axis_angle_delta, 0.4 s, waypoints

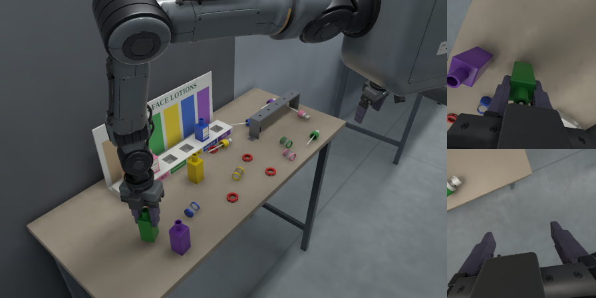R 299 -238 933, 19 -6 -98, 25 -96 11, 94. L 145 605 903, 0 0 -100, 60 80 0, 36. Base. Camera -517 669 1611, 73 -31 -60, -39 -92 0

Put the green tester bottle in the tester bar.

right position: 0.0 0.0 0.0; rotation: 0.11 -0.17 -0.98 0.7
left position: 2.4 -1.1 6.7; rotation: 0.01 -0.01 1.00 24.4; gripper: 2.7
base: 0.0 0.0 0.0
